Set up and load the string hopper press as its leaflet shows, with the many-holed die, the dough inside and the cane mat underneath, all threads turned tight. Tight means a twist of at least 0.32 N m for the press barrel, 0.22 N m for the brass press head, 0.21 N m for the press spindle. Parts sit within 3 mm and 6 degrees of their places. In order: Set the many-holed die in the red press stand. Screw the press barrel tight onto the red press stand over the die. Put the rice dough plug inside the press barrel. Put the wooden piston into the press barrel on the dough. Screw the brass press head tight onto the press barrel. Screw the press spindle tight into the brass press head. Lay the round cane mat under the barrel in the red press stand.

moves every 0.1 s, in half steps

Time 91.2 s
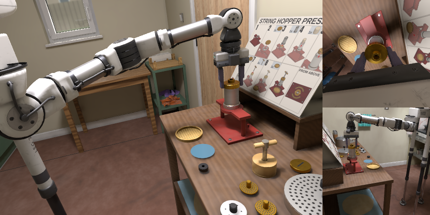C523 R556570439500600500600500491059e467524431

R501500501501612501500
R501500501500612500500
R501500501500612500500
R501500501500612500500
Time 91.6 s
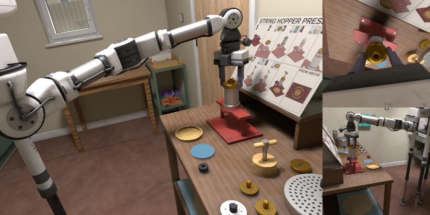C523 R556570439500600500562500421058e467525431

R503500500500612500500
R503500500501610501500
R503500500501610501500
R503500500501612501500
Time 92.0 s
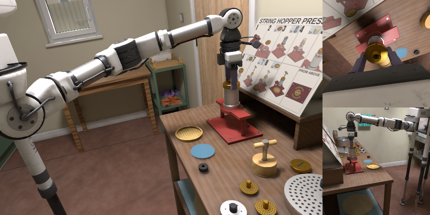C523 R556571439500600500486500401058e467525431

R503500500500612500500
R503500500500612500500
R503500500501612499500
R501500499500612500500
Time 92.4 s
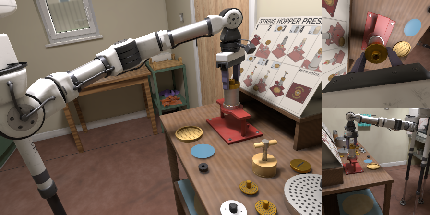C523 R556571439500600500419500442058e467525431

R501500499500612500500
R501500499500612500500
R501500499500612500500
R501500499500612500500
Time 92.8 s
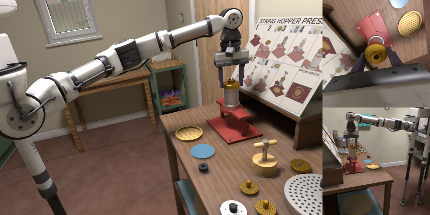C523 R556571439500600500402500519058e467525431

R501500499500612500500
R501500499500596500500
R501500499500570500500
R501500499500542500500
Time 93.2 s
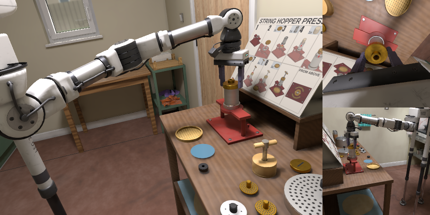C523 R556571439500600500430500572058e467525431

hold
R501500499501504499500
hold
R500500500500500500500
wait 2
R501500499500500500510
hold
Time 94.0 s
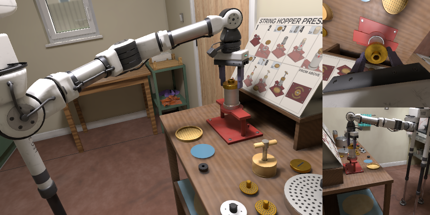C523 R556571439500600500434500575058e467525431

hold
hold
hold
hold
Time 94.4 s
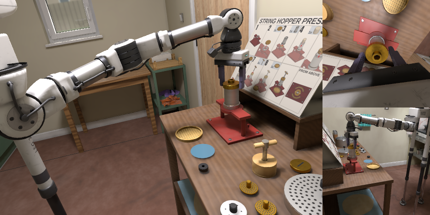C523 R557571439500600500434500575068e467525431

R499500501500476500500
R499500501500432500500
R499500501500400500500
R500500500500390500500e504506498
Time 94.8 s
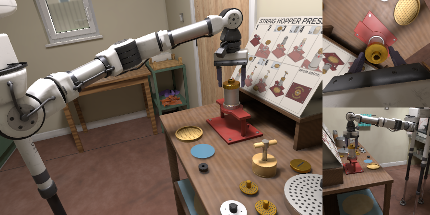C523 R556571439500600500405500533068e467525431

R500500500500390500500
R500500500499388499500
R500498500499388499500
R500500500500388500500
